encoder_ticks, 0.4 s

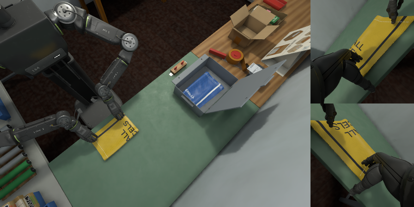R joints 62 41 -101 113 22 -64 82, 454 -95 38, -5 -1 -100, 98 17 -5, 78, tips 12 -7 104, 18 82 106, 3 86 105, -11 86 102, -23 83 89. L joints 59 41 -97 113 21 -66 81, 451 93 38, -4 1 -100, -98 17 4, 80, tips 12 7 104, 17 -86 105, 4 -86 105, -10 -86 102, -24 -85 87. Torso joints 782. Base. Camera 829 104 951, -26 23 -94, 67 75 -1
2754,2509,903,3331,2299,1315,2986,78,12,-7,104,18,82,106,3,86,105,-11,86,102,-23,83,89,2719,2510,940,3336,2287,1298,2968,80,12,7,104,17,-86,105,4,-86,105,-10,-86,102,-24,-85,87,782,0,0,2048

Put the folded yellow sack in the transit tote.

2728,2491,900,3279,2293,1347,2980,78,12,-7,105,18,85,105,3,85,105,-10,86,102,-24,85,87,2700,2489,935,3283,2289,1327,2958,79,12,6,105,17,-86,105,4,-86,105,-10,-86,102,-23,-85,87,782,0,0,2048
